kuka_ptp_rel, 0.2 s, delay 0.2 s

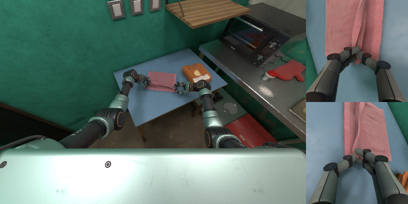R joints 20 9 70 49 -62 -17, 638 -184 41, 49 55 -68, 85 -12 52, 0, tips 0 -7 146, 12 3 147, -12 2 147. L joints 36 -10 48 19 -57 -17, 692 38 37, 43 -44 -79, -85 12 -52, 0, tips 0 8 146, 12 -2 147, -12 -8 147. Torso joints 771. Base. Head 0 60. Camera 121 -1 715, 50 0 -87, 0 -100 0

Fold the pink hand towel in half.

R: PTP_REL {A1 0.03, A2 -0.03, A3 -0.13, A4 0.00, A5 0.06, A6 -0.07}
L: PTP_REL {A1 0.20, A2 0.08, A3 -0.39, A4 0.20, A5 0.03, A6 -0.06}
